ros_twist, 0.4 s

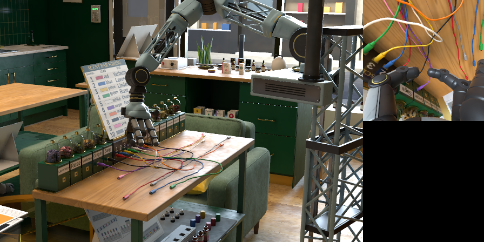R 566 453 976, -16 20 -97, -93 31 21, 17, tips 0 -21 157, 30 125 157, 0 19 160, -30 123 159. Base. Camera -1015 1937 1569, 65 -73 -22, -74 -67 2

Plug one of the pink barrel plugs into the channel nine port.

twist: {linear: {x: -0.072, y: 0.162, z: -0.022}, angular: {x: 0.04, y: -0.24, z: 0.61}}
gripper: {position: 0.017}
thumb: {thumb_x: 0.000, thumb_y: 0.000, thumb_z: 0.000}
index: {index_x: 0.000, index_y: 0.000, index_z: 0.000}
middle: {middle_x: 0.000, middle_y: 0.000, middle_z: 0.000}
ring: {ring_x: 0.000, ring_y: 0.000, ring_z: 0.000}
cmd_vel: {linear: {x: 0.000, y: 0.000}, angular: {z: 0.000}}
